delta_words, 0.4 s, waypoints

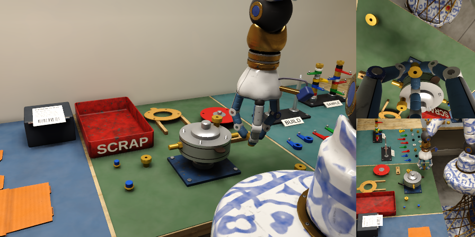R 166 309 597, 0 100 0, -93 0 -36, 18, tips 0 -18 146, 15 8 146, -15 8 145. Base. Camera 429, 1 42 91, 100 -3 0

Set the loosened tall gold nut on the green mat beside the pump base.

R right 35 down 41 near 2 cw 53 close 14t500514493i484489490m514491492 B500500500
